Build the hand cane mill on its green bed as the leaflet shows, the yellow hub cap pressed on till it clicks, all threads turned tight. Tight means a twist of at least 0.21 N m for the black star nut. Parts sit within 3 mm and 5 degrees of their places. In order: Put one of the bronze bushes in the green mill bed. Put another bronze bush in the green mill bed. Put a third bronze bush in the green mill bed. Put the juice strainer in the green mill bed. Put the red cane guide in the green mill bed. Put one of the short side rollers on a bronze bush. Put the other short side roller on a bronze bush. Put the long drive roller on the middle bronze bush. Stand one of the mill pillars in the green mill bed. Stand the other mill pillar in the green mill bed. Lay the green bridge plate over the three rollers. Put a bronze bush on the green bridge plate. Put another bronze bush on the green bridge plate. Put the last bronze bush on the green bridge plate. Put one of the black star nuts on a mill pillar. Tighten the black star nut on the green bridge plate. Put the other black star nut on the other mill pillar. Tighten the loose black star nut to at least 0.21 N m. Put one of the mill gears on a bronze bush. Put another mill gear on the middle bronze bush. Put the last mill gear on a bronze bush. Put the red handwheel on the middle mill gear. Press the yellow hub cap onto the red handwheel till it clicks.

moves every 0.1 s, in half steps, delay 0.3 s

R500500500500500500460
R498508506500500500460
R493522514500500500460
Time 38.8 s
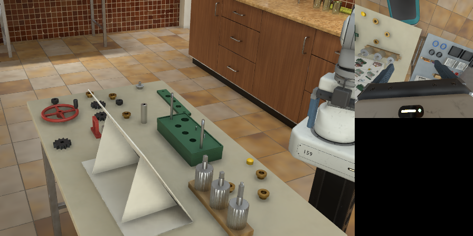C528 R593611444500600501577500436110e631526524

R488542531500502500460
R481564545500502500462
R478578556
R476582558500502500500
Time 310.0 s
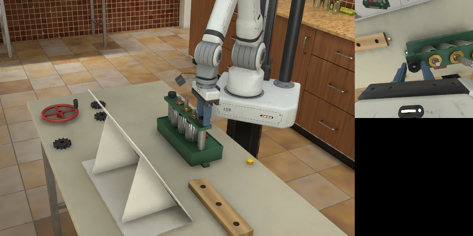C528 R527657540500600501464499593039e557530596

hold
hold
hold
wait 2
R501500498498514499500
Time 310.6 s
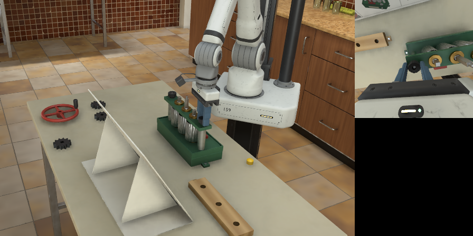C528 R527657541500600501464499593032e557530596

R501500498498540499500
R501500498500568500500
R501500498500590500500
R501500498500604500500
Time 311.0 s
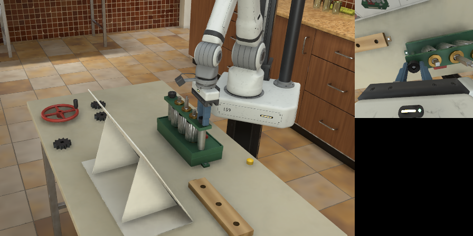C528 R527657541501600501467499594031e557530596

R501500498500608500500
R501500498499610502500
R501498498499610502500
R501498498500608500500
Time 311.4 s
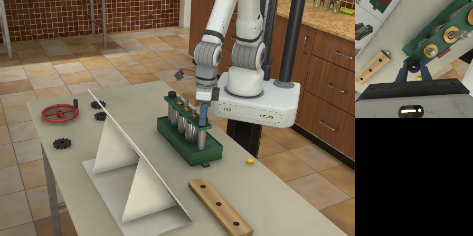C528 R527657541501600501527499596031e557530596

R501498498498608499500
R501498498500610500500
R501498498500610500500
R501498498500608500500
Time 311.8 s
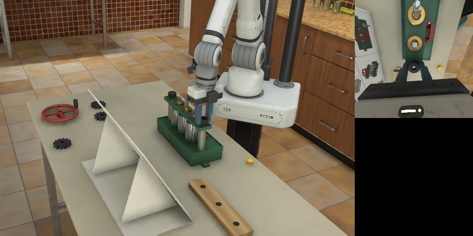C528 R527657541501600501587499549031e557530596

R501498498500608500500
R499498497499608502500
R499498497499608502500
R499498497499608502500
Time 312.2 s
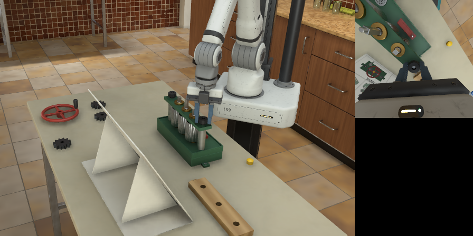C528 R527657541501600501596500472031e557530596

R499498497499608502500
R499498497499608502500
R499498497500608500500
R499498497500608500500
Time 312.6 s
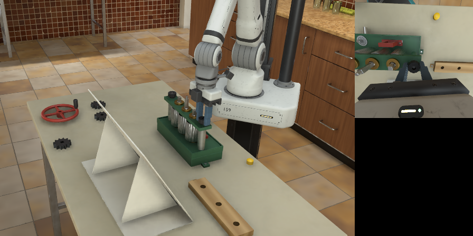C528 R527657541501600501547501412031e557530596

R498498499499608502500
R498498499499608502500
R498498499500608500500
R500498500500608500500
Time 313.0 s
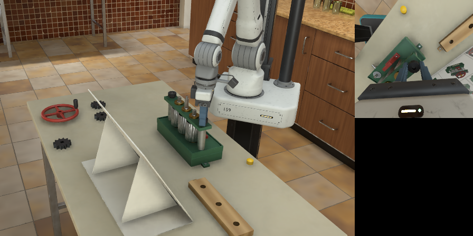C528 R527657541501600501470501405031e557530596

R500498500500608500500
R500498500500600500500
R500498500500582500500
R500498500500556500500
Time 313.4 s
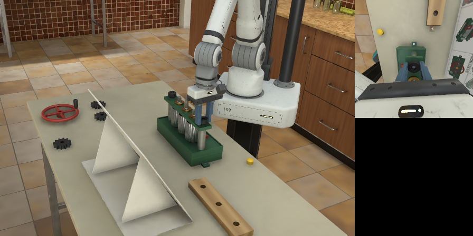C528 R527657540501600501411501454031e557530596

R500496500500526500500
hold
hold
hold
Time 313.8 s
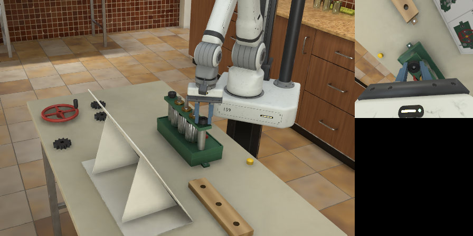C528 R527657540501600501401501512031e557530596

hold
hold
R501494498
hold
hold
R501494498500500500510
R501494498500500500508
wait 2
R499500502500486500500
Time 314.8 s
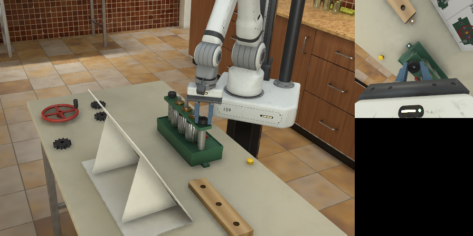C528 R527657540501600501401500515032e557530596

R499500502500460500500
R500500500500432500500
R500500500500410500500
R500500500500398500500
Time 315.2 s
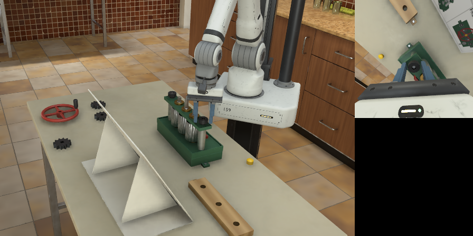C528 R527656540501600501400500508039e557530596

R500500500500392500500
R500500500500392500500
R500500500500392500500
R500498500500392500500
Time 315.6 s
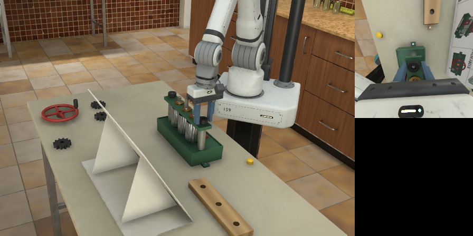C528 R527656540500600501417501444039e557530596

R500498500500392500500
R500500500500392500500
R499500502500392500500
R499500502500394500500
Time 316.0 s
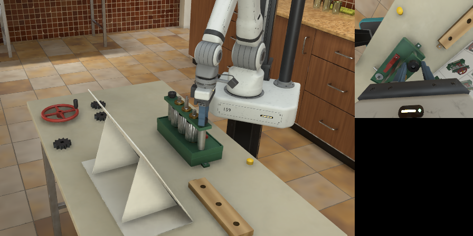C528 R527656540500600501482501402039e557530596

R500500500500394500500
R502500501502392501500
R500500500502392501500
R500498500500392500500
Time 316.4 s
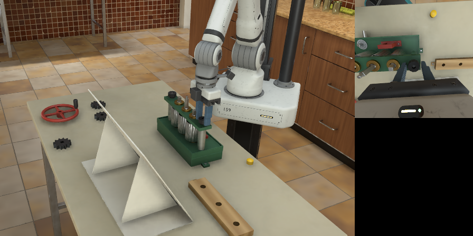C528 R527656540500600500557500418039e557530596

R500498500500392500500
R500500500500392500500
R500500500500392500500
R500500500500392500500
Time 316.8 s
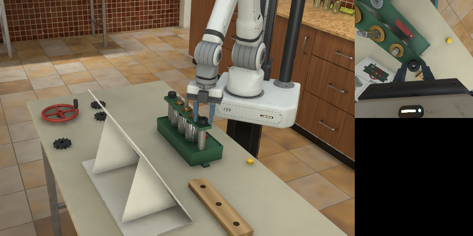C528 R527656540500600501599500483039e557530596

R500500500500392500500
R500500500500392500500
R500500500500392500500
R500500500500392500500
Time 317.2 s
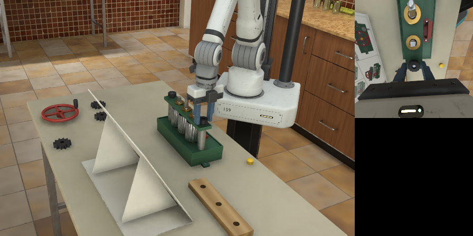C528 R527656540500600501581499559039e557530596

R500498500500392500500
R500498500500402500500
R500500500500420500500
R500500500500446500500
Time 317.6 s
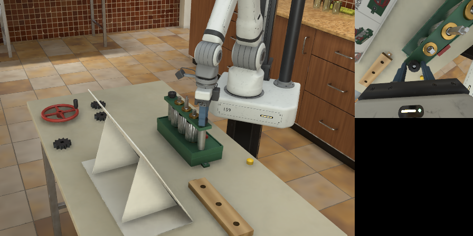C528 R527656540501600501505499600039e557530596

R500500500500474500500
hold
hold
hold
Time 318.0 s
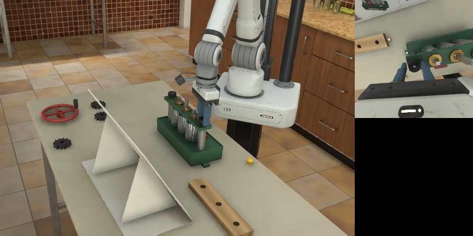C528 R527656540501600501464499593039e557530596

hold
R499502502
hold
R500502500
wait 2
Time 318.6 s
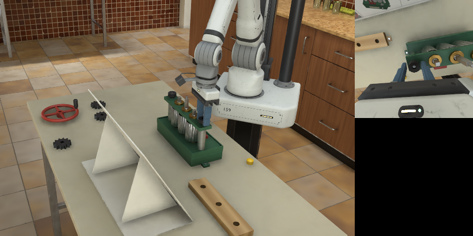C528 R527657540500600501463499593039e557530596

hold
R500500500500500500461
hold
hold
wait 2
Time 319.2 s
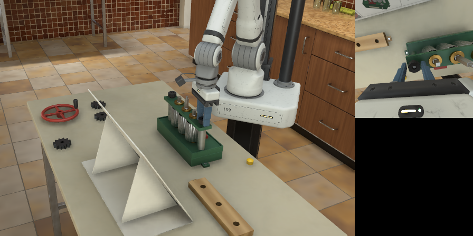C528 R527657540500600501463499593032e557530596

hold
R501500498500514500500
R501500498500540500500
R501500498500568500500
R501500498500592500500
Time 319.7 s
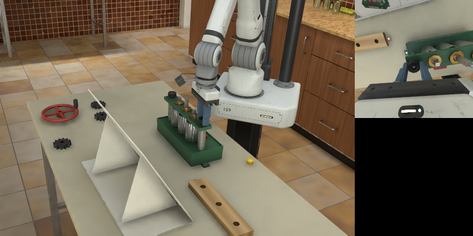C528 R527657540500600501464499593031e557530596

R501500498500604500500
R501498498500608500500
R501498498500610500500
R501498498500610500500
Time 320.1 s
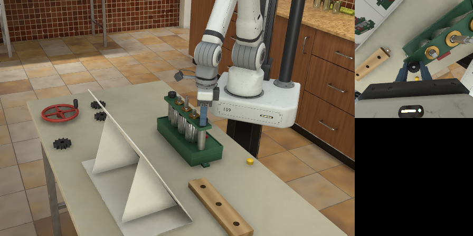C528 R527657541501600501517499599031e557530596

R501498498500610500500
R501498498500608500500
R501498498500608500500
R501498498500610500500
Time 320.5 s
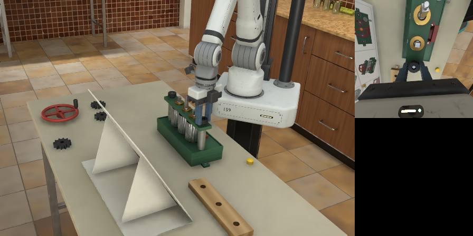C528 R527657541501600501582499557031e557530596

R501498498500610500500
R501498498500610500500
R499498497500610500500
R499498497500610500500
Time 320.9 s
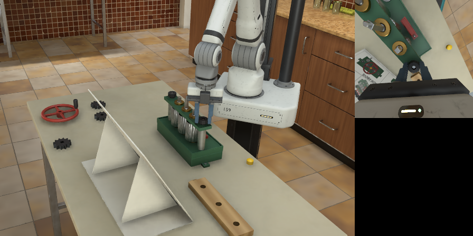C528 R527657541501600501598499482031e557530596

R499498497500608500500
R499498497500608500500
R499498497500610500500
R499498497500610500500
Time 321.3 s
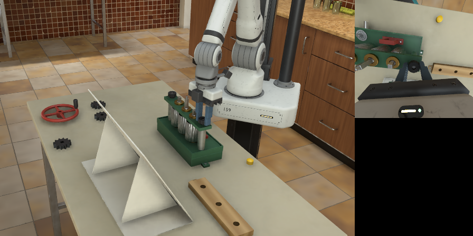C528 R527657541501600501556500417031e557530596

R499498497502610501500
R499498497502610501500
R499498497499608502500
R498498499499608502500
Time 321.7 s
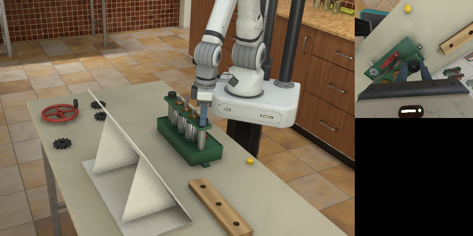C528 R527657541501600501480501402031e557530596

R498498499500610500500
R500498500500610500500
R500498500500598500500
R500498500500580500500
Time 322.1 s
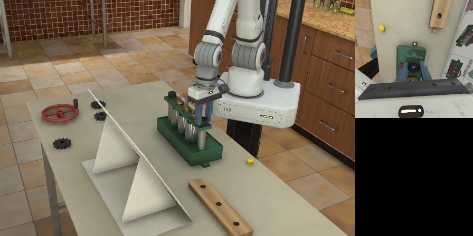C528 R527657540501600501416501446031e557530596

R500496500500556500500
R500496500500526500500
hold
hold
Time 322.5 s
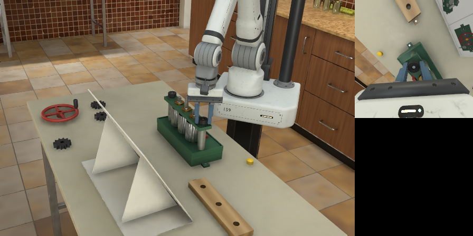C528 R527657540501600501401501512031e557530596

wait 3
R501494498
hold
hold
R501494498500500500510
R501494498500500500508
hold
hold
R499500502500486500500
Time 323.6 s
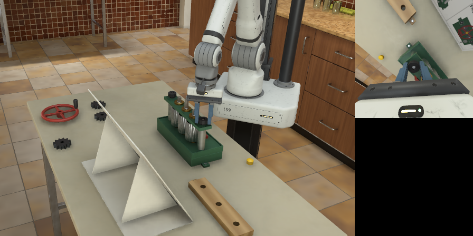C528 R527657540501600501401501515031e557530596

R499500502500462500500
R499500502500436500500
R500500500500412500500
R500500500500400500500
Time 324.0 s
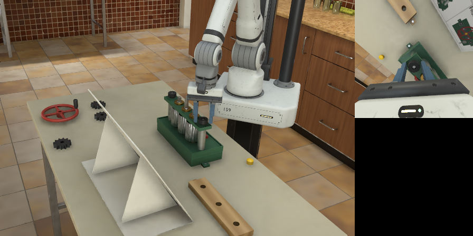C528 R527656540501600501401501511039e557530596

R500500500500396500500
R502500501500394500500
R500500500500394500500
R500498500500396500500
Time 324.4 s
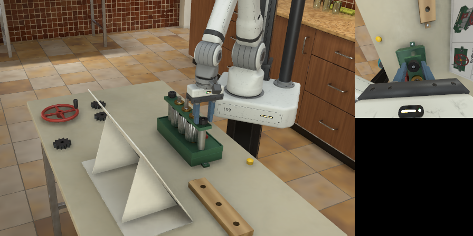C528 R527656540500600501411501454039e557530596

R500498500500396500500
R500500500500394500500
R500500500500394500500
R500500500501396498500
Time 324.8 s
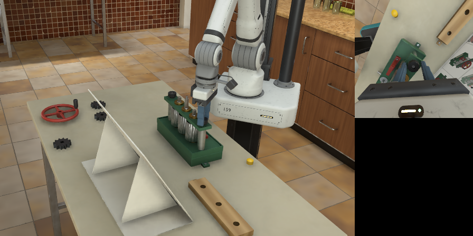C528 R527656540500600501468501405039e557530596

R500500500500396500500
R500500500500396500500
R500498500500394500500
R500498500500394500500
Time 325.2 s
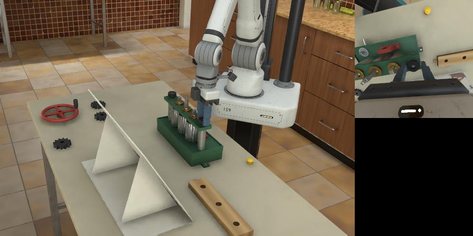C528 R527656540501600501544500410039e557530596

R499500502500396500500
R499500502500396500500
R500500500500396500500
R500500500500394500500
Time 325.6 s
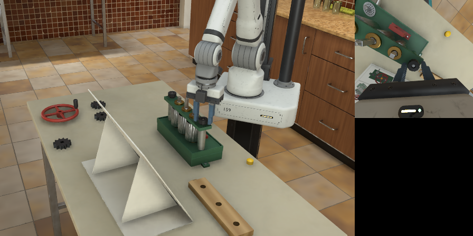C528 R527656540501600501594500466039e557530596

R500500500500394500500
R500500500500396500500
R500500500500396500500
R500500500500404500500
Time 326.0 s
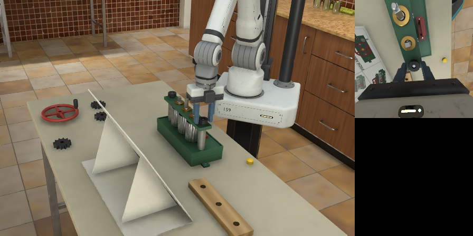C528 R527656540501600501591499542039e557530596

R500498500500420500500
R500498500500446500500
R500500500500476500500
hold
